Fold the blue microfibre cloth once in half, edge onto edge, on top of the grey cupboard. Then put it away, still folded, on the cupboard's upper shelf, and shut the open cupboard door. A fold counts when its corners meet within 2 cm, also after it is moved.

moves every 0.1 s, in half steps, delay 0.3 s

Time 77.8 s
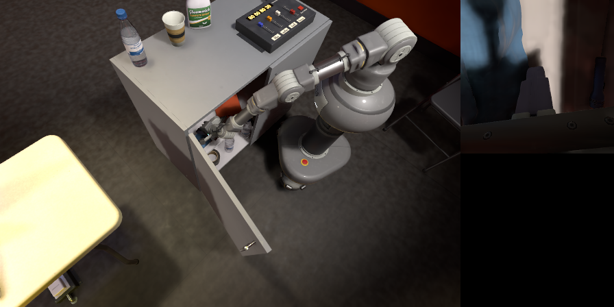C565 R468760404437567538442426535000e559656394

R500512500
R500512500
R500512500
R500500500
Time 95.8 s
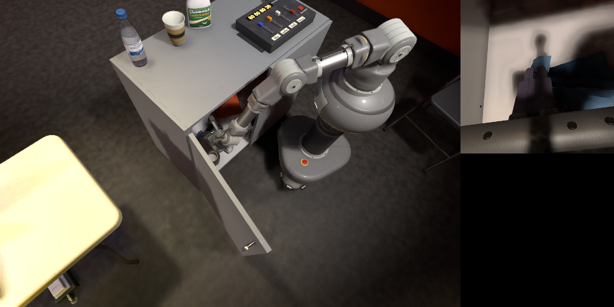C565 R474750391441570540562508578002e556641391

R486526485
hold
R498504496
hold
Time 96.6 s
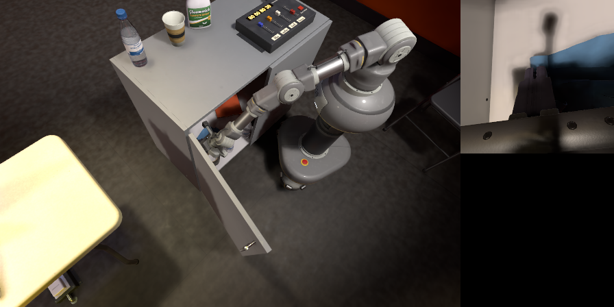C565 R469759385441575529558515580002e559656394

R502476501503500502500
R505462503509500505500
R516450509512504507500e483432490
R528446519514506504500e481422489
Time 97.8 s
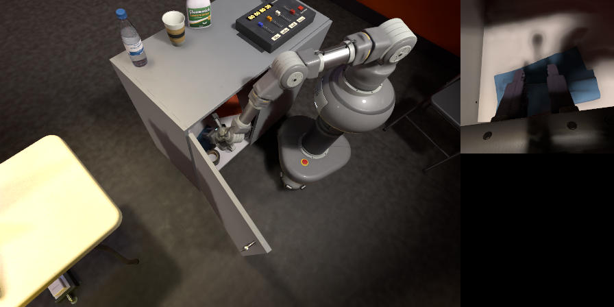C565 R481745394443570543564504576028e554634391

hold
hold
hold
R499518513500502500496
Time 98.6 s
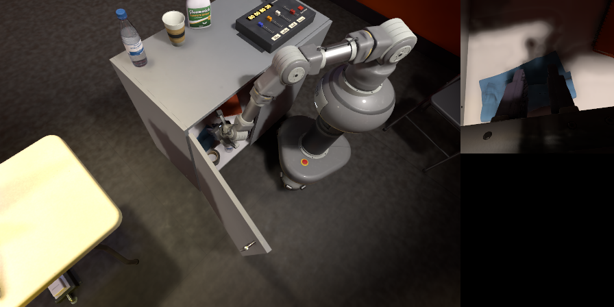C565 R486744399447570549568500573028e554629391

R498558531499500497500
R499548518
R499540509
R501532503498500499500
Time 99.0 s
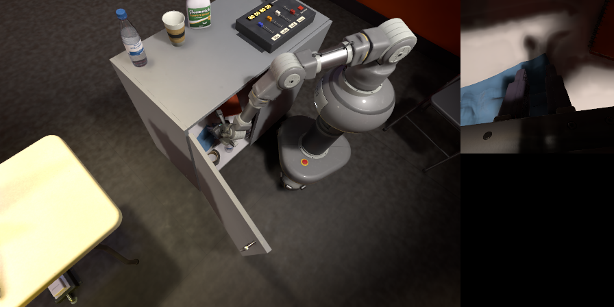C565 R485754407448570549569500573024e554638394

R500524500
hold
R500506500
hold
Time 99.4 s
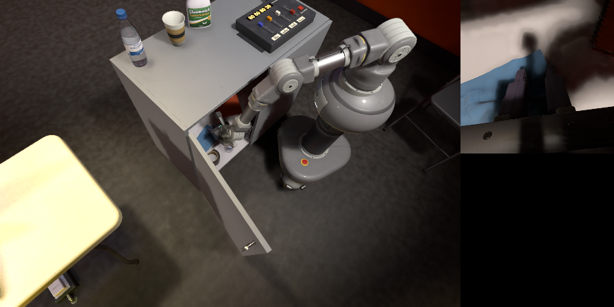C565 R485760408449571549569499573024e555646396

R500502500500500500490
R501502498500500500490
R501502498500500500490
hold
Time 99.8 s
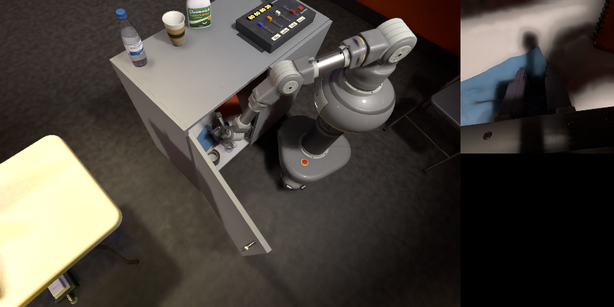C565 R485761408449571549569500573024e556647396

R500502500500500500490
R502502501500500500493
R502502501498500499493
hold
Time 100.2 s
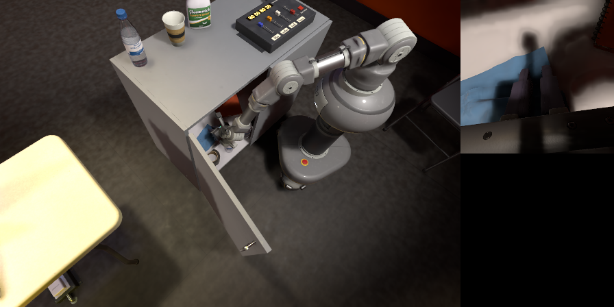C565 R485761408449570549569499573014e556648396

R500502500498500499495
hold
R500502500500500500500
hold
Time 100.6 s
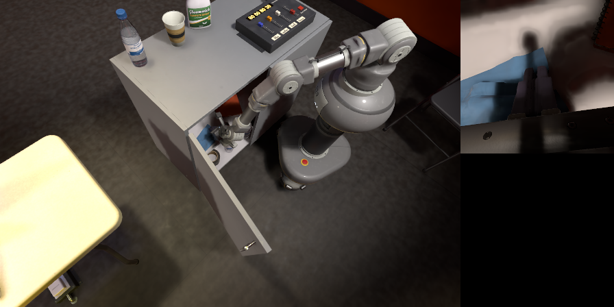C565 R485761408449571549569500573002e556647396

hold
R496492502501494503500
R493480505504490505500e495478501
R489466507505484507500
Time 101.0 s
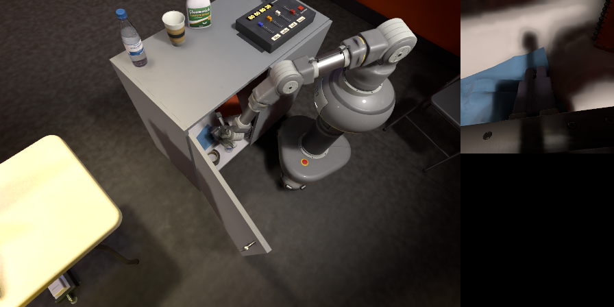C565 R485761408449571549569500573002e556647396

R482460510507482509500
R476468514507478511500
R468480516509474512500
R465496516509472512500
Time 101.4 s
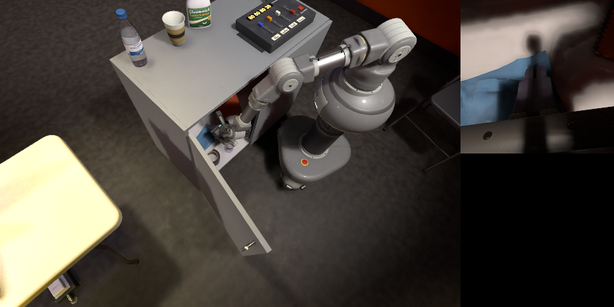C565 R484758409444568547564500576002e555645396

R465506516507474511500
R469514517505478507500
R473516514502484504500
R479520513500488500500
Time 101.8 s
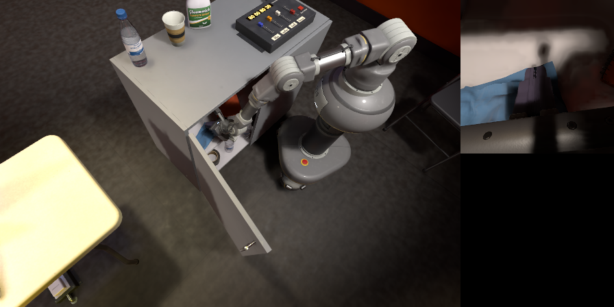C565 R480755411435563543555500584002e555642396

R482516508499492502500
R488512505
hold
R497500501500498500500
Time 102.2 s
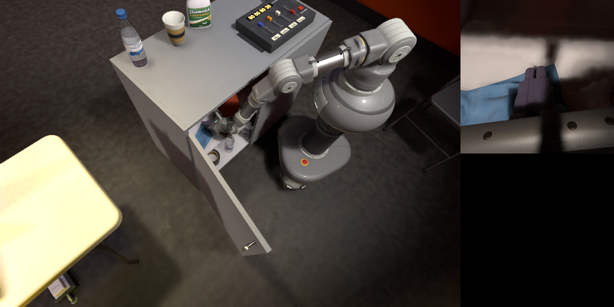C565 R475758414429560536545500589002e555647398

hold
R502500501
hold
R500502500
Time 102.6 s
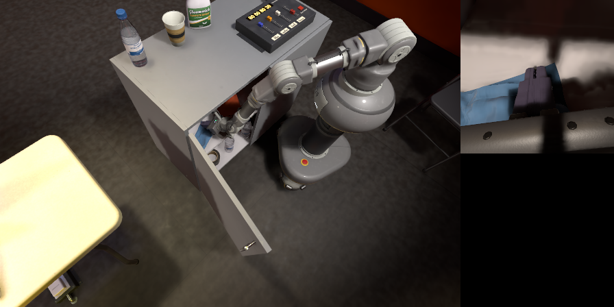C565 R473759414428560535544500590002e556650399

R500506500498500496500
R502510501497500494500
R503514499496500491500
R503512499
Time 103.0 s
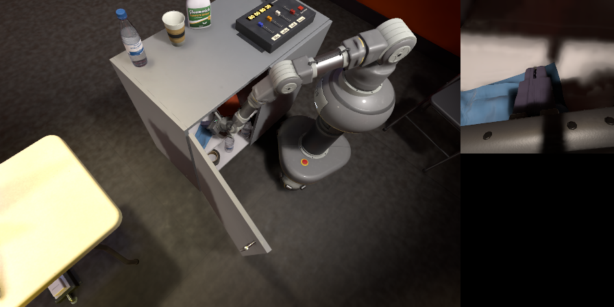C565 R473759414428560535544500590002e556650399

hold
R506504497498502496500
R515504495498506496500
R525504489496512495500
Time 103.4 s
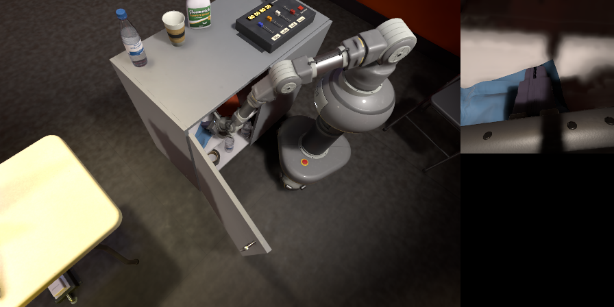C565 R474761414431563534544500590002e556650400

R532504484497516494500
R538504483497518494500
R538504483495520493500
R538504483495520493500
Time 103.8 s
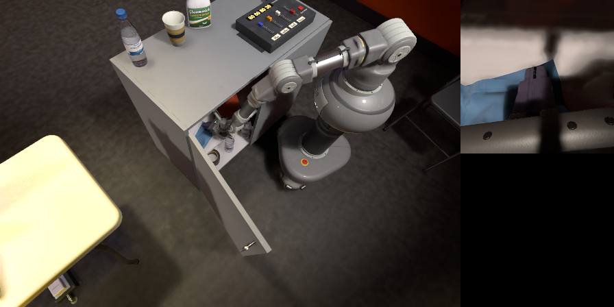C565 R476761413433565536547500588002e556649399

R535504484497518494500
R526504487499512495500
hold
R508504498
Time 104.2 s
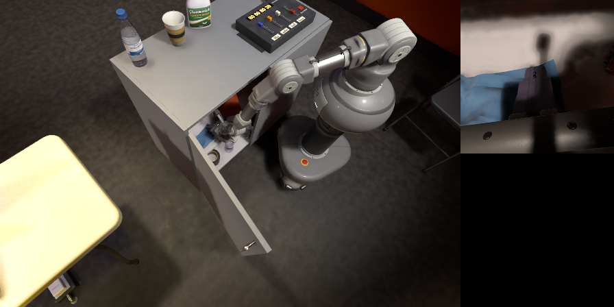C565 R481761411439568541556501583002e555647397

R504504500499502497500
hold
hold
R503504499
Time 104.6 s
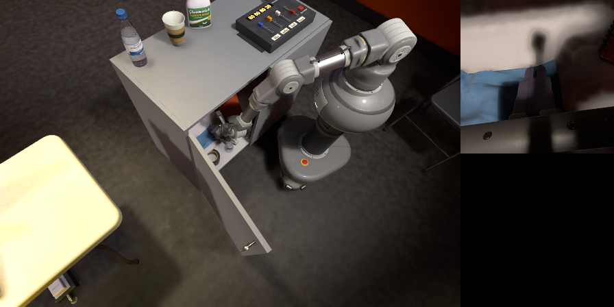C565 R484761409442569543560500580002e556646395

R503502499
R506488497
R511472493498500499500
R516454489
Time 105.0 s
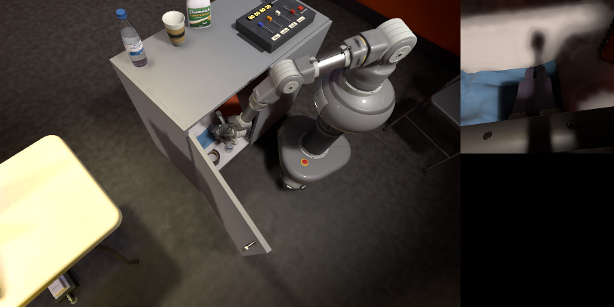C565 R484761409442569544560500580002e555646396

R520442486e488430493
R523438484499498497500
R526436480498496496500
R528438477497494494500
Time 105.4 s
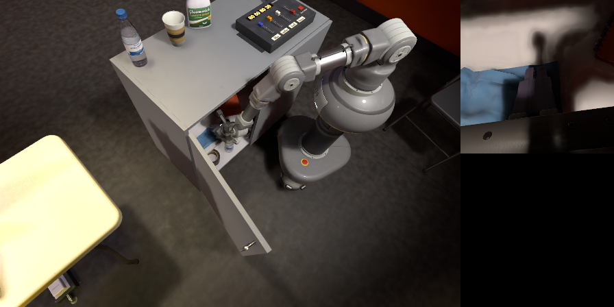C565 R486757408442570543560500580002e555641394

R528442477495494493500
R525452477495496493500
R520462482495496493500
R513476489
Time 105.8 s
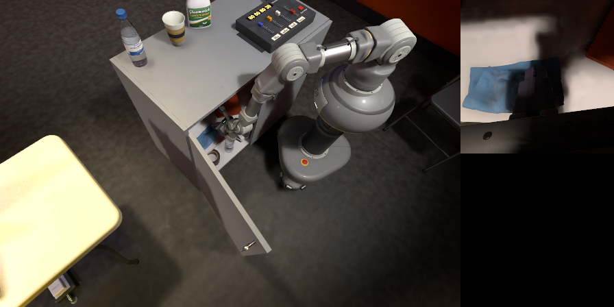C565 R490747405443571540558500582002e553628393

R507486495
hold
hold
hold
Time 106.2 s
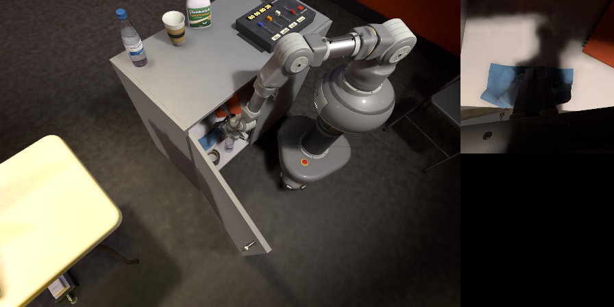C565 R493741402445574537556500583002e553619393

hold
R489498507
R480498514501498503500
R469498521502498504500
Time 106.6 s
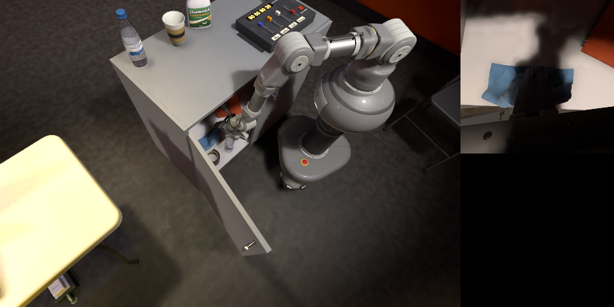C565 R493741402445575537556500583002e553618393

R467498525501496505500
R467500525
R471498522502498504500
R479498516
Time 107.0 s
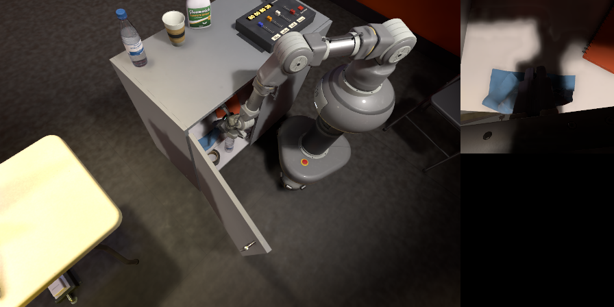C565 R490740404444574537555500583002e553619394

R489498507
hold
hold
hold
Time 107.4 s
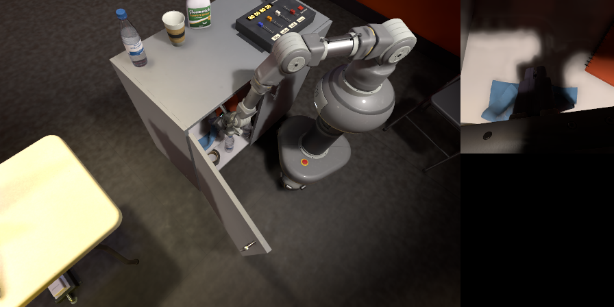C565 R485740408442572538555500584002e552621396

hold
hold
R499512509
R499524518501502503500
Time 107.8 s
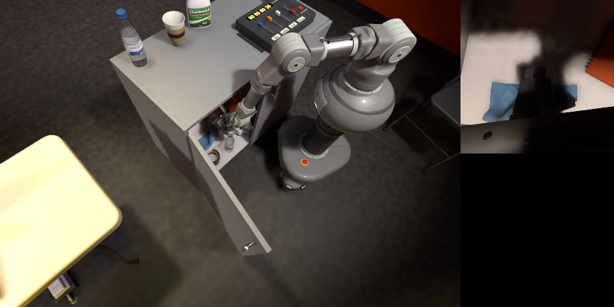C565 R485740408442572538555500584002e552621396

R497540528501504503500
R497546533502506504500
R497550533502506504500
R496552530
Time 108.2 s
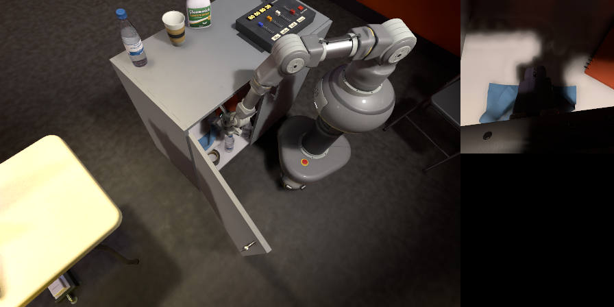C565 R485743409442572538555500584002e552622396

R496550526501504503500
R498548524501504503500
R498542520501504503500
R498536515501504503500
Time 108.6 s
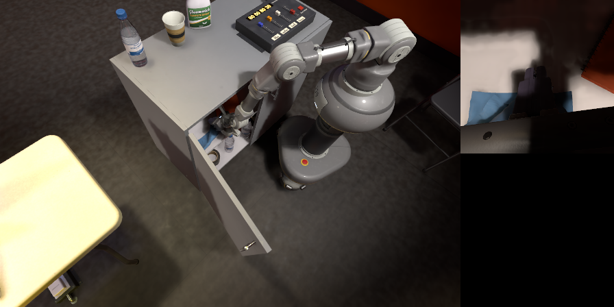C565 R484751414442570541558500582002e552631398

R498524511
hold
hold
hold
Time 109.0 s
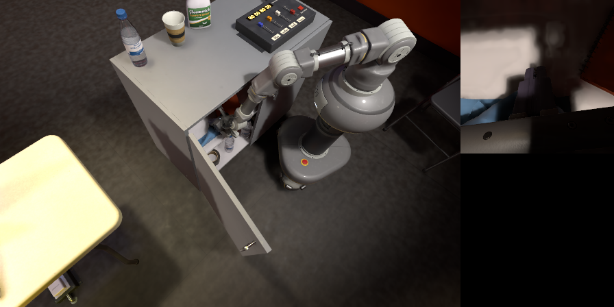C565 R484758418442569543559500580002e553640399

hold
R508500498500502500500
R515500497501504498500
R523502497
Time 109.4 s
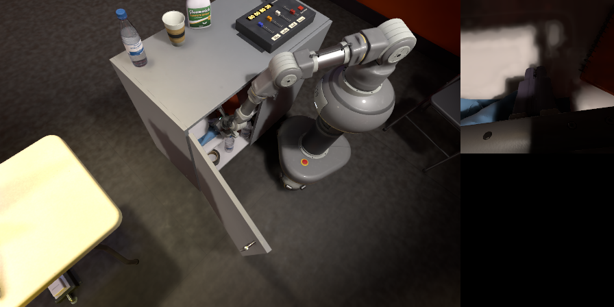C565 R484759418442569543560501580002e553642400

R524502498501504498500
R524502498500504500500e499494502
R522500499500504500500
R514500499500504500500
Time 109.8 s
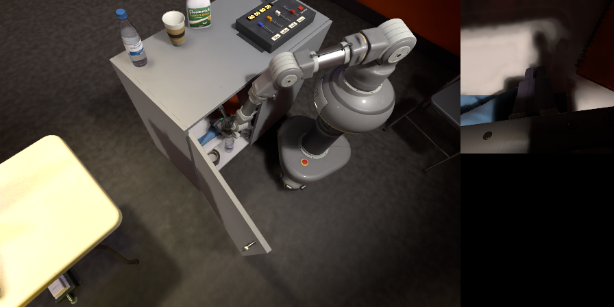C565 R486759418443569544561500579002e553641399

R508500498
hold
hold
hold
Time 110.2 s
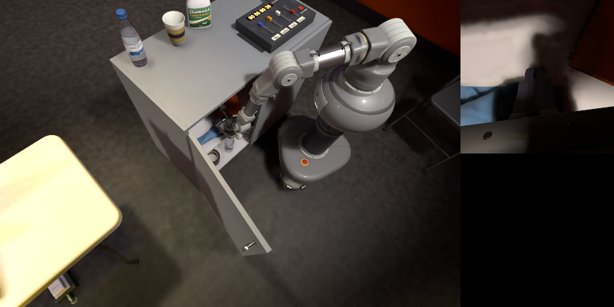C565 R489759417444569545563500578002e553640399

R502502504500502500500
R503504506500504500522
hold
hold
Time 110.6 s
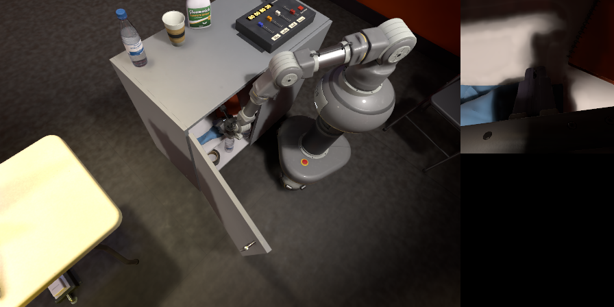C565 R490759417444569545563500578002e553640399

hold
hold
hold
R501498498
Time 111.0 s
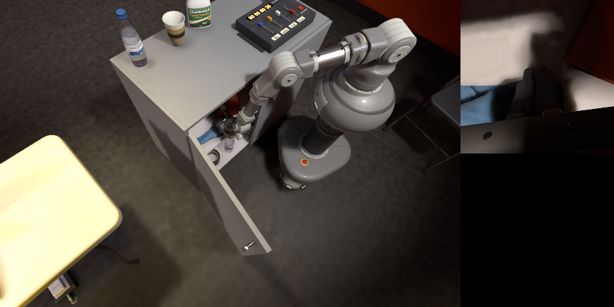C565 R490760418445569546564500577006e553641399

R504486498498500499500
R507470492497500498500
R509454489498500496500
R510448483496500495500
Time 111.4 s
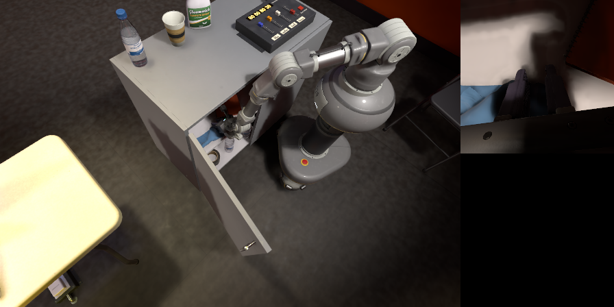C565 R490760418445569546564500577024e553641399

R506452466494500494500
R503462448495500493500
R497472433493500491500
R496480424493502491500
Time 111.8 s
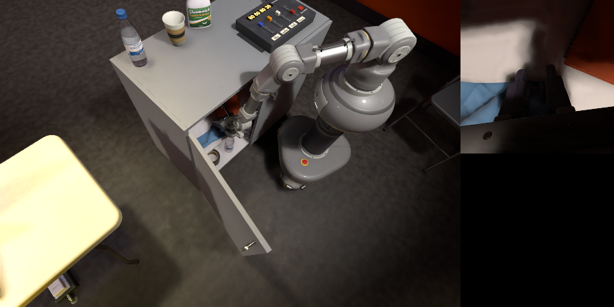C565 R491754416446571545564500577024e552634398

R493482422493502491500
R494486423493500491500
R494486431495500493500
R496488444494500494500
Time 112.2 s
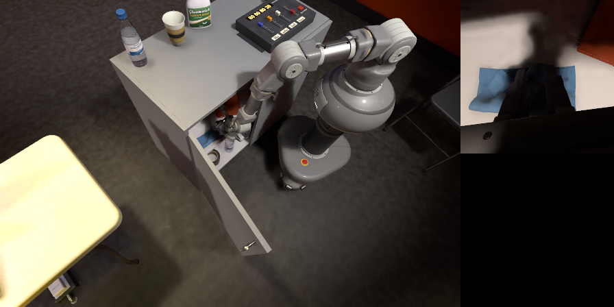C565 R491749407449575543564500577024e553628395

R496492463
R498496480
hold
hold
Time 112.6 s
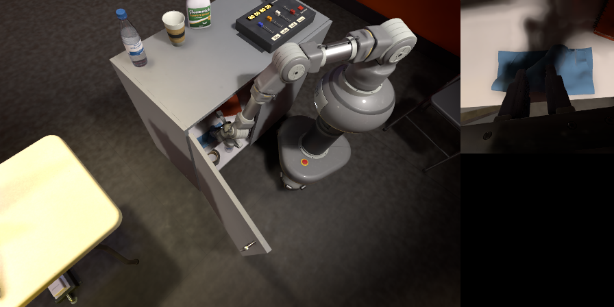C565 R490747395453579540565500576024e553627392

hold
R481506505502494501497
R461512512503490502497
R439520520502484504500e495548525
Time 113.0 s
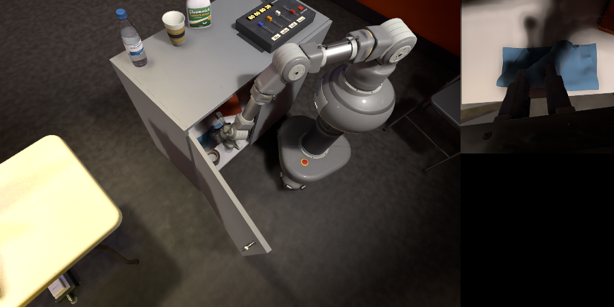C565 R490746393453579539565500576024e553627392

R430524521502482504500
R434530522502484504500
R446538517502486504500
R465544512
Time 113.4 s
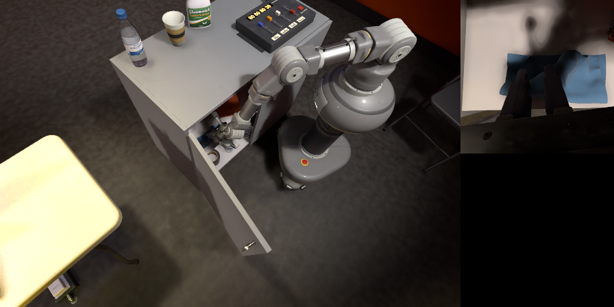C565 R483749395450578538560500580021e553630393

R482548508
R492542502
R497536501
R498526499
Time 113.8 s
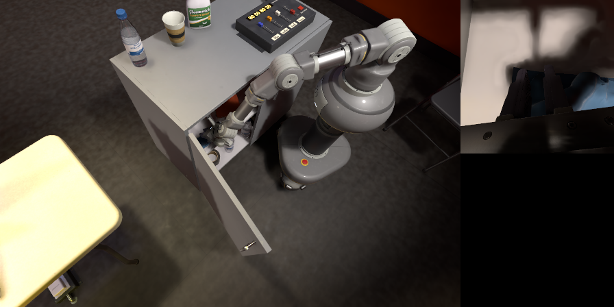C565 R475755398447577536555499584021e554641397

R500520500
R500512500
hold
hold
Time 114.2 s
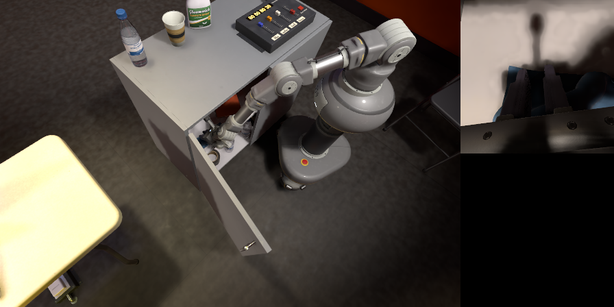C565 R474761398446577535554499584021e556650397

hold
R500502500500500500490
R500502500500500500490
R500502500500500500490
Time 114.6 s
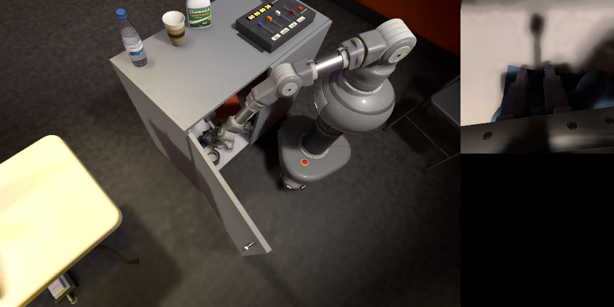C565 R474762398446577535554499584021e557652397

hold
hold
R502502501500500500495
R502502501500500500494
